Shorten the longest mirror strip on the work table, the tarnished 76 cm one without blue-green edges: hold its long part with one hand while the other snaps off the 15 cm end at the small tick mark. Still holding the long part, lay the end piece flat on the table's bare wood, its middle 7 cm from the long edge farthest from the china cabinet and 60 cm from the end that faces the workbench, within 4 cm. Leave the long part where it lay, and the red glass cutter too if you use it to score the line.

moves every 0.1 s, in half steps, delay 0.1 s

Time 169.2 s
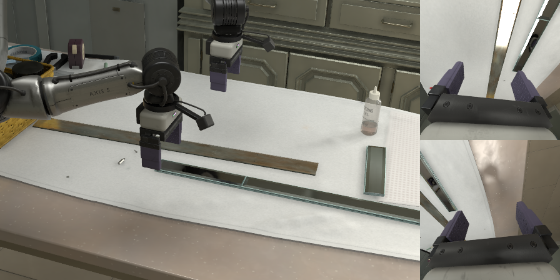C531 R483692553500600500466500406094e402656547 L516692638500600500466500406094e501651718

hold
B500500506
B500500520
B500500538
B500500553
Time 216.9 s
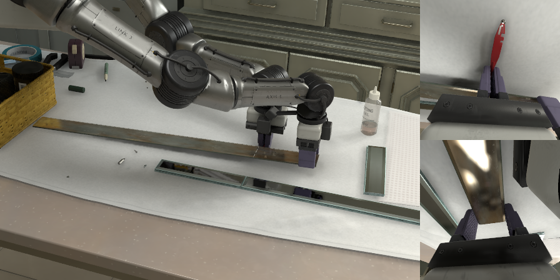C531 R568731611503600499528500596055e491666587 L543737632500600500596500472005e480682684

Le505498503
L500502500
hold
hold
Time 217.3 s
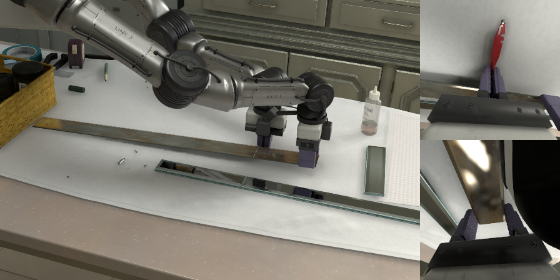C531 R568731611503600499528500596055e491666587 L543737631500600500596500472005e481681684

L500500500500500500514
hold
hold
hold
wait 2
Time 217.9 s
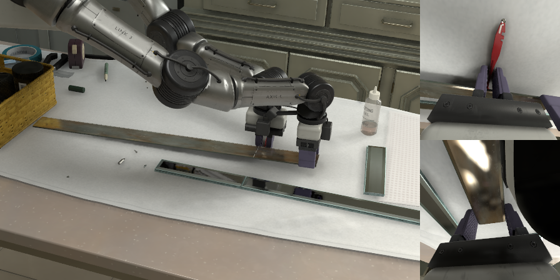C531 R568731611503600499528500596055e491666587 L542737631500600500596500472018e481681684

L502492500
L502480500
L498468502
R502502500 L491464504500504500500
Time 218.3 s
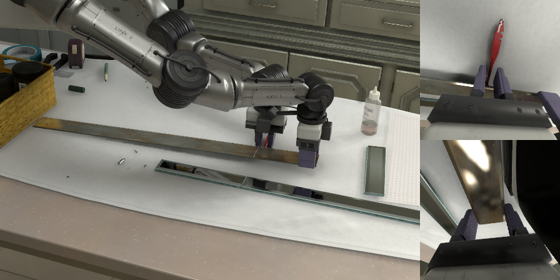C531 R568731611503600499528500596055e491666587 L542733631500600500596500472019e481681685

R500504500 L480466506500512500540
R500506500 L472472504500524500540
R500508500502500502500 L465476502500534500540
R502508500 L460480503500538500540
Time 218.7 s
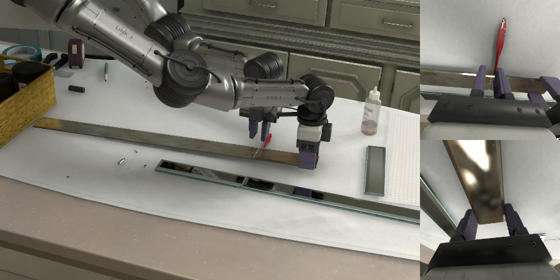C531 R568732611503600499528500596055e491666588 L538727632500600500592500460019e479685688

R500504500 L458484505500536500540
R500502500 L456488504500536500540e488520528
L456490504500536500535
L458492505502536500500
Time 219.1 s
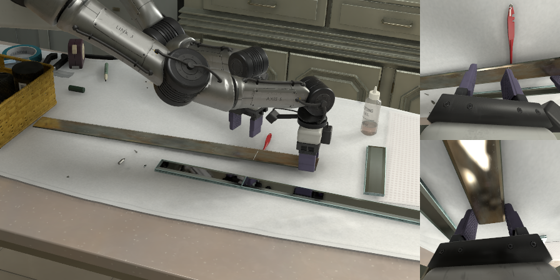C531 R568734611502600499528500596055e491666589 L529724633501600500578499437054e475690693

L456494502502536500500
L456494502500536500500
L456494502500536500500
L456496502500536500500
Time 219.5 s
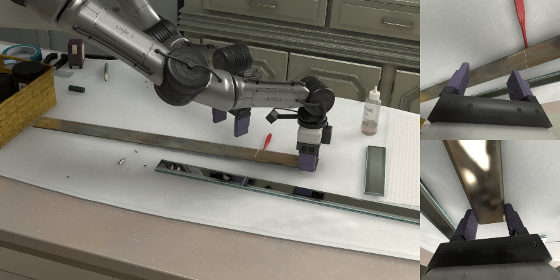C531 R568734611502600499528500596055e491666589 L519722634501600500558499419075e473694698

L454498502500536500500
L454500502500536500500
L456502502502536500500
L456502502500536500500
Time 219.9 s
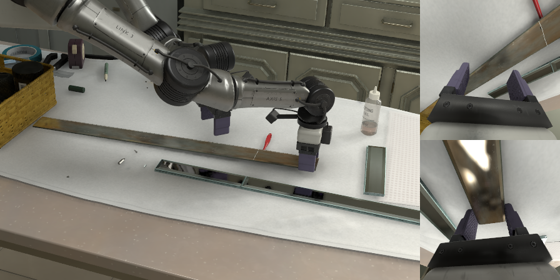C531 R568734611502600499528500596055e491666589 L510722634502600500534499406075e470696703

L456502502500538500500
L456504502500536500500
L457506501500536500500e500504520
L457508501500536500500
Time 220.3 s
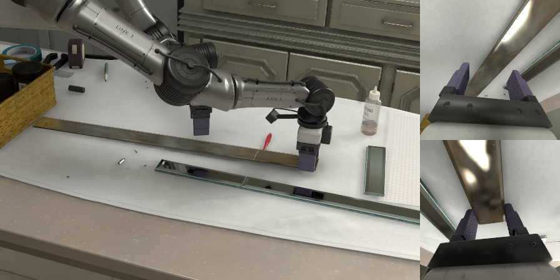C531 R568734611502600499527500596055e491666589 L500723635502600499507499400075e468698707

L456512502500536500500
L457514501502536500500
L461520501502532500500
L463524500500522500500
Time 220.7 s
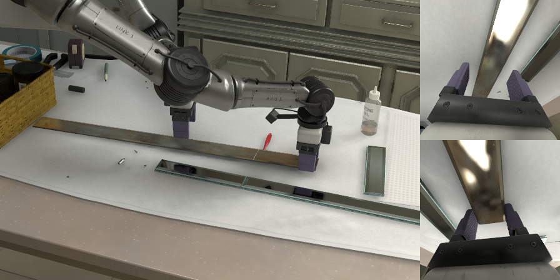C531 R568734611502600499528500596055e491666589 L491725635502600500480500402075e468699711

L469528501500512502500
L477530501
L486530499500502500500
L492526498
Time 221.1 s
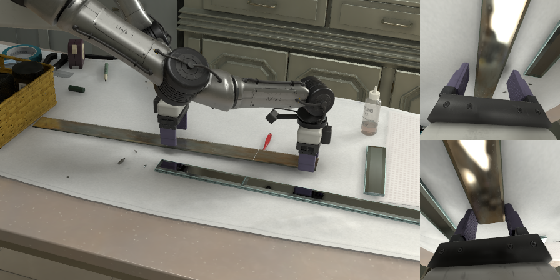C531 R568734611502600499528500596055e491666589 L485731635501600500473500404075e465701713

L496520501
L500514500
L500510500
hold
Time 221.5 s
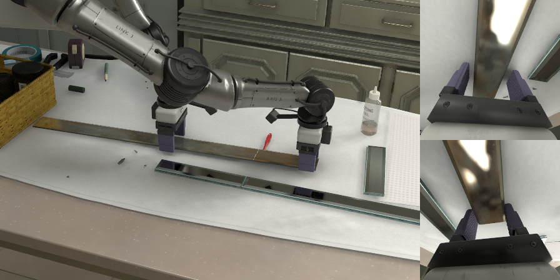C531 R568734611502600499528500596055e491666589 L484736635502600499472500404075e463702714

hold
hold
L500498500500500500460
L500500500500500500460
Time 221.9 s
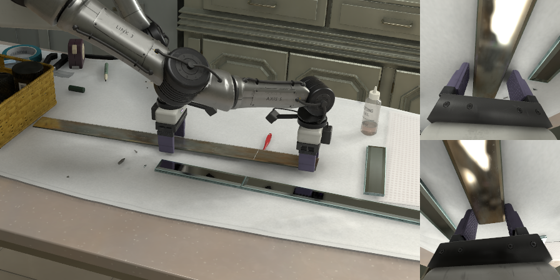C531 R568734611502600499528500596055e491666589 L484736635502600499472500404075e463702714

L500500498500500500460
hold
L502500500500500500460
L502500500500500500460
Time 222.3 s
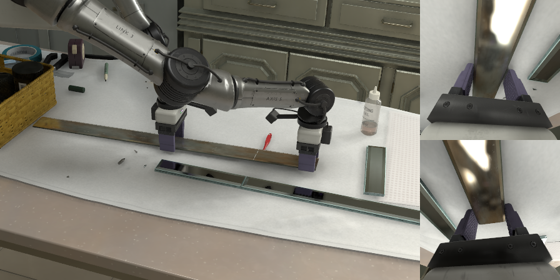C531 R568734611502600499527500596055e491666589 L484736635502600500472500404057e463702713

L500500500500500500490
L500500500500500500490
L500500500500500500490
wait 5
R500502500
R500504500 L500502500
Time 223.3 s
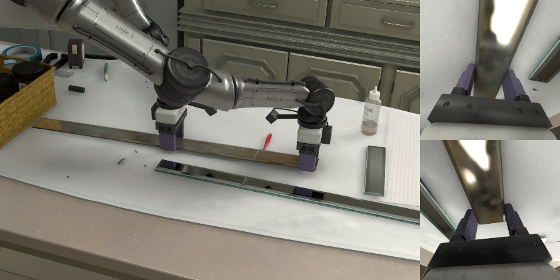C531 R568734611502600499527500596055e491666590 L484736635502600500472500404056e463702714

R500506500
R498506500 L500502500
R498508500 L500504500
R498510502
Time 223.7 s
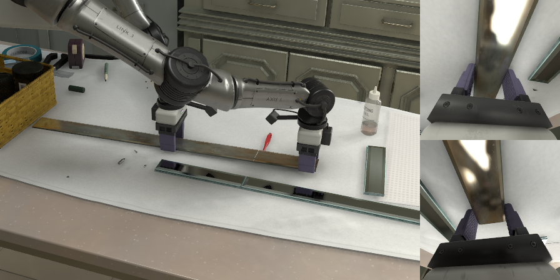C531 R568734611502600500527500596055e491666590 L484736635501600500472500404056e463702713

R498508502
hold
hold
hold
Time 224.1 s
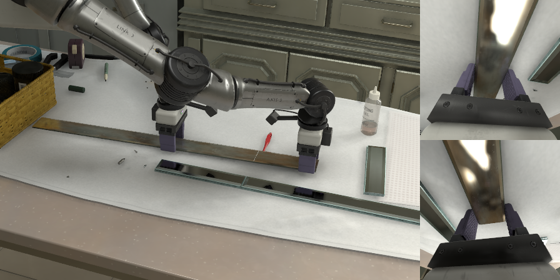C531 R568735611502600500527500596055e491666590 L484736635501600500472500404056e463702713

hold
R496510501 L498504500
hold
R494512501 L498506502
R493514503 L498506502
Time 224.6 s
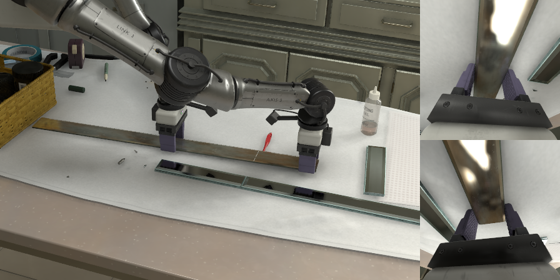C531 R568735611502600500527500596055e491666590 L484736635501600500472500404056e463702713

hold
R494512501
hold
hold
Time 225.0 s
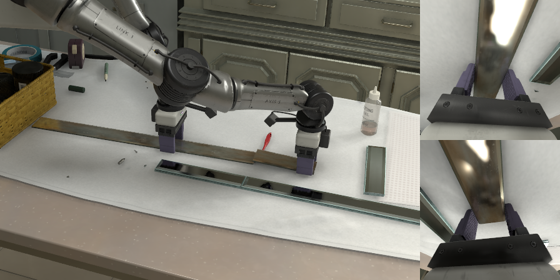C531 R567736611501600500528500596056e491667591 L484737635501600500472500404056e463702713

R500502500
L500500500
hold
hold
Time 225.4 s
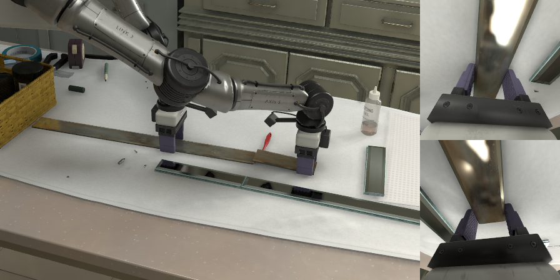C531 R567736611501600500528500596055e491667591 L484737635501600500472500404056e463702714

R500494498
R500486498
R500476492500502498500
R497466487500506500500 L500500500500500500500
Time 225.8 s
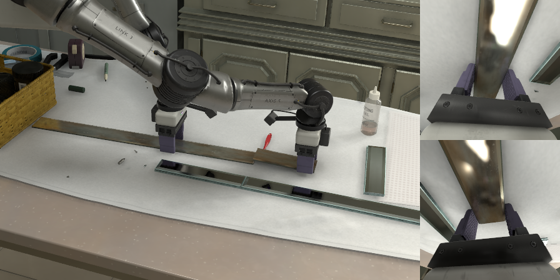C531 R567734611502600499528500596055e491667589 L484737635501600500472500404056e463702714

R491462475500518500500
R487462468500528500500 L500500498
R481464455500536500500
R477466448500542500500
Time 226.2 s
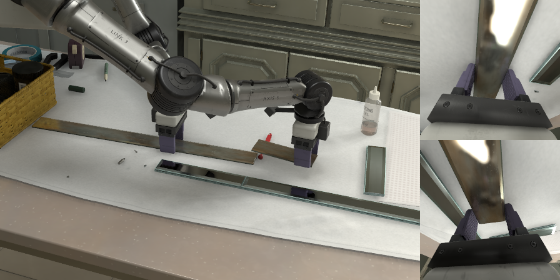C531 R565726605503600499542500591055e488667580 L484737635501600500472500404056e463702713

R472474440500548500500
R471478438498550500500
R473482439498554500500
R473484439498556500500
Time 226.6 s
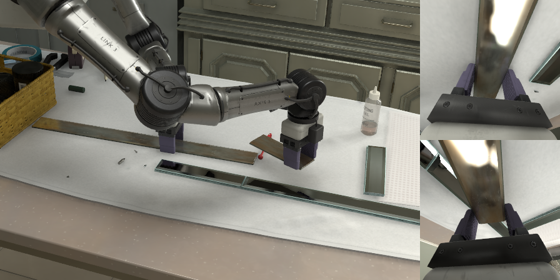C531 R559720591503600497575500566055e480669565 L484737635501600500472500404056e463702713

R471486438498560500500
R469490436498562500500
R469492436498564500500
R469494438498564500500
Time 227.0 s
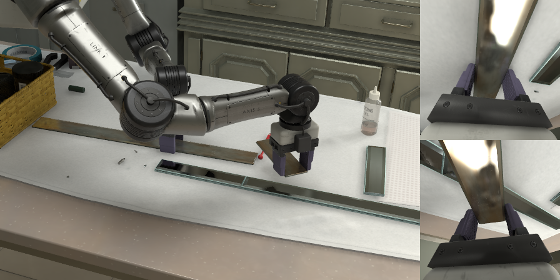C531 R553718579502600495595500532055e475671559 L484737635501600500472500404056e463702713

R469494438500566500500
R471496438500568500500
R469498436500570502500
R469498436500570500500
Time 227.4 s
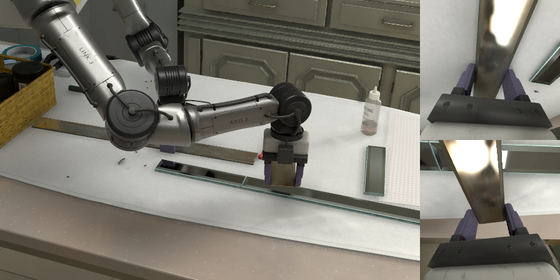C531 R546717564498600494597500477055e466673551 L484737635501600500472500404056e463702713

R469500438500568500500e469502473
R469502438500568500500e471500473
R471504438500568500500 L502500500
R471506438500568500500
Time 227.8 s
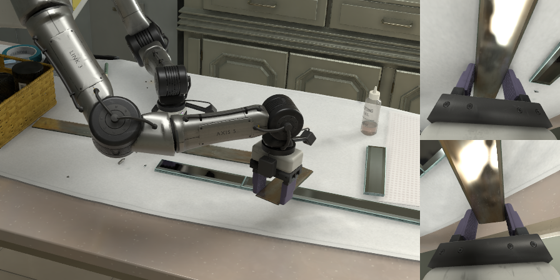C531 R540717553496600495577500437055e461673546 L484737635501600500472500404056e463702713

R471508438500566500500
R471510438500564500500
R471512438500562500500
R471514438500558500500
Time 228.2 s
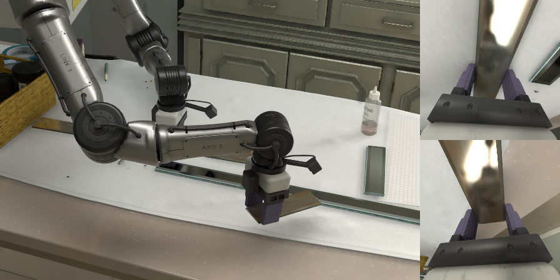C531 R533720538494600498534500406055e454674542 L484738635501600500472500404056e463702713

R472520440500556500500
R474524443500552500500
R476530450500550500500
R483532457498546500500
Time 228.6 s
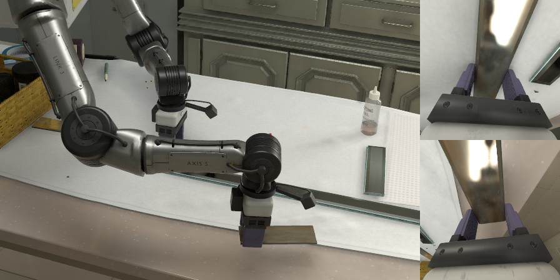C531 R527724527494600501499501400055e450675540 L484738635501600500472500404056e463702713

R488534471498540500500
R492532480500536500500
R496528489500526500500
R499520496500514500500
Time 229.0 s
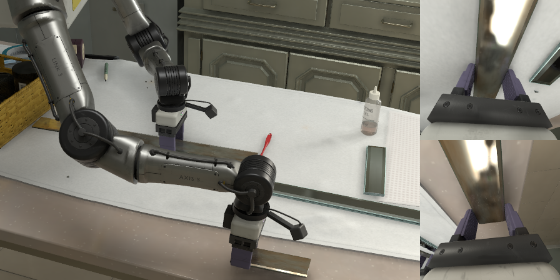C531 R525731521494600502470500405055e449677541 L484738635501600500472500404056e463702713

R500510500
hold
hold
R498508502
R495518503
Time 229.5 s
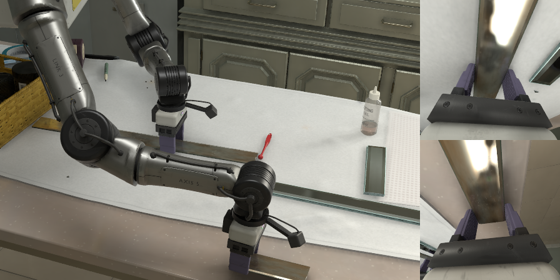C531 R525733521494600502466500406055e450677542 L484738635501600500472500404056e463702713

R495520503
R500516502
R500512502
R500508502
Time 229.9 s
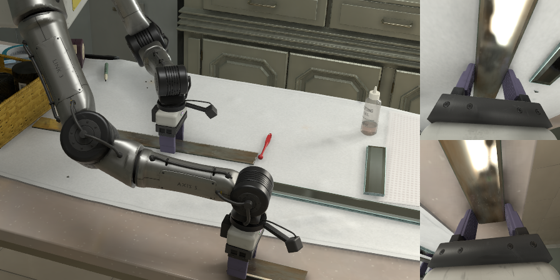C531 R524737521494600502467500406055e449679543 L484738635501600500472500404056e463702713

R500506500
R502504498
R502504500
hold
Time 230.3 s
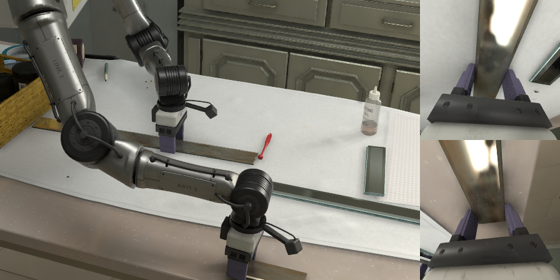C531 R524738521494600502467500406055e449679544 L484738635501600500472500404056e463702713

hold
R500502500
R500502500500500500516
hold
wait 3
